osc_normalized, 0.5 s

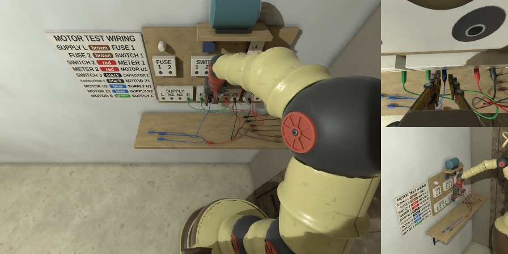R 623 61 182, 36 -1 -93, -4 -100 -1, 21. Base. Camera 49 189 742, 59 -3 -81, -4 -100 0

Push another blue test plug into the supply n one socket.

[-0.206, 0.199, 0.225, -0.055, 0.061, 0.217, 0.63, 0.000, 0.000, 0.000]
